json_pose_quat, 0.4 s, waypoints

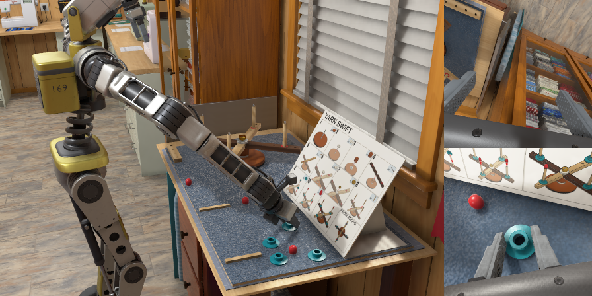R 458 -582 30, 62 24 -75, 36 -93 0, 35. L 324 340 437, 26 0 -97, 0 100 0, 110. Base. Camera -227 -1614 778, 38 84 -39, 90 -43 -2
{"right": {"position": [0.458, -0.582, 0.030], "rotation": [0.065, -0.920, -0.171, -0.347], "gripper": 0.035}, "left": {"position": [0.324, 0.340, 0.437], "rotation": [0.130, -0.001, 0.992, 0.000], "gripper": 0.110}, "base": [0.000, 0.000, 0.000]}

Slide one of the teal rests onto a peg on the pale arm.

{"right": {"position": [0.457, -0.583, 0.030], "rotation": [0.063, -0.920, -0.171, -0.346], "gripper": 0.000}}
